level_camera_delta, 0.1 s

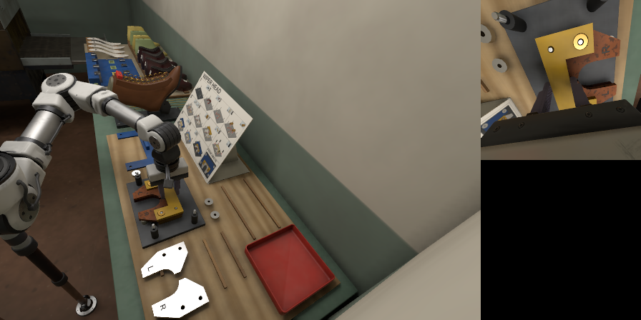R -145 584 480, 0 100 0, -87 0 -49, 36. Base. Camera 649, 10 65 76, 99 -15 0

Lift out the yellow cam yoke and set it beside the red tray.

R501480500500500500464 B500500500
